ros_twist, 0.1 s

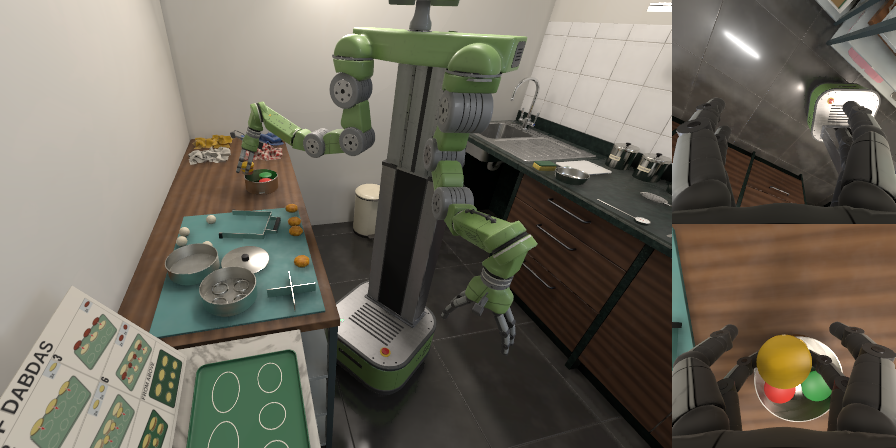R 234 -677 124, 29 -23 -93, -63 -78 0, 102, tips 18 -59 147, 18 59 147, -18 30 148, -18 -30 148. L 343 453 83, 0 0 -100, 0 -100 0, 126, tips 18 74 147, 18 -74 147, -18 -74 147, -18 74 147. Base. Camera 975 544 708, -63 -56 -54, -68 74 3

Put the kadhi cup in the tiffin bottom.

right_twist: {linear: {x: -0.052, y: -0.017, z: -0.015}, angular: {x: 0.02, y: 0.10, z: 0.05}}
right_gripper: {position: 0.102}
right_thumb: {thumb_x: 0.000, thumb_y: 0.000, thumb_z: 0.000}
right_index: {index_x: 0.000, index_y: 0.000, index_z: 0.000}
right_middle: {middle_x: 0.000, middle_y: 0.000, middle_z: 0.000}
right_ring: {ring_x: 0.000, ring_y: 0.000, ring_z: 0.000}
left_twist: {linear: {x: 0.000, y: 0.000, z: 0.000}, angular: {x: 0.00, y: 0.00, z: 0.00}}
left_gripper: {position: 0.126}
left_thumb: {thumb_x: 0.000, thumb_y: 0.000, thumb_z: 0.000}
left_index: {index_x: 0.000, index_y: 0.000, index_z: 0.000}
left_middle: {middle_x: 0.000, middle_y: 0.000, middle_z: 0.000}
left_ring: {ring_x: 0.000, ring_y: 0.000, ring_z: 0.000}
cmd_vel: {linear: {x: 0.000, y: 0.000}, angular: {z: 0.00}}
